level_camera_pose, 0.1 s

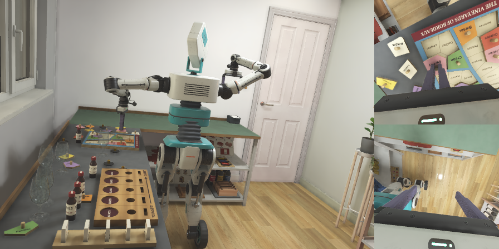R 372 191 2253, 0 100 0, 97 0 22, 128. L -417 541 2012, -1 100 0, -4 0 -100, 11. Base. Camera 614, 3 22 98, 99 -13 0
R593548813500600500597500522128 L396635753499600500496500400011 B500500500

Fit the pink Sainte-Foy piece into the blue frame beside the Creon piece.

L396639751499600500493500400000
